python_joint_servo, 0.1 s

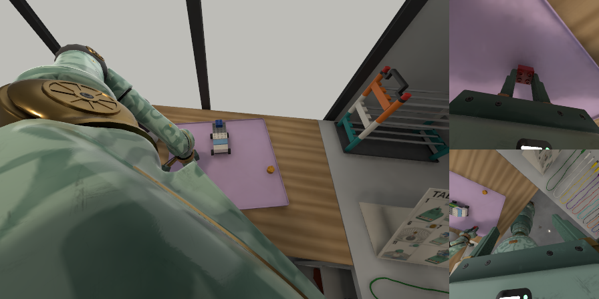R joints 128 34 -97 105 -98 116 -148, 391 -130 521, 0 0 -100, 0 -100 0, 110. L joints 50 79 -110 118 53 -52 66, 202 385 42, 1 0 -100, 20 98 1, 30. Torso joints 420. Base. Head 47 56. Camera 88 52 685, 38 41 -83, 73 -68 0
right.servo_j([2.232, 0.591, -1.696, 1.834, -1.714, 2.029, -2.586])
right.gripper.move(0.110)
left.servo_j([0.867, 1.372, -1.913, 2.062, 0.921, -0.905, 1.157])
left.gripper.move(0.030)
torso.move(0.420)
base.move(0.000, 0.000, 0.000)
head.move(0.825, 0.980)

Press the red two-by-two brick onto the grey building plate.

right.servo_j([2.231, 0.591, -1.696, 1.833, -1.714, 2.029, -2.587])
left.servo_j([0.944, 1.415, -1.856, 2.082, 1.116, -0.978, 1.179])
left.gripper.move(0.019)
head.move(0.827, 0.980)
